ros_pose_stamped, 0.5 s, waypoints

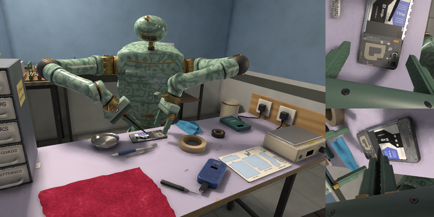R 503 -67 63, -10 71 -70, 11 -69 -72, 5. L 483 43 43, 12 -33 -94, -95 -31 -1, 88. Base. Camera 1277 -29 419, -94 9 -34, 8 100 5
right_pose: {position: {x: 0.5026, y: -0.0665, z: 0.0632}, orientation: {x: -0.919, y: -0.069, z: 0.026, w: 0.388}}
right_gripper: {position: 0.0052}
left_pose: {position: {x: 0.4830, y: 0.0428, z: 0.0431}, orientation: {x: 0.794, y: -0.580, z: 0.149, w: 0.102}}
left_gripper: {position: 0.0877}
base: {forward: 0.0000, left: 0.0000, turn_left: 0.000}

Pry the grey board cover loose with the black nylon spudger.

right_pose: {position: {x: 0.5024, y: -0.0668, z: 0.0590}, orientation: {x: -0.919, y: -0.068, z: 0.025, w: 0.388}}
right_gripper: {position: 0.0001}
left_pose: {position: {x: 0.4829, y: 0.0428, z: 0.0433}, orientation: {x: 0.795, y: -0.580, z: 0.149, w: 0.102}}
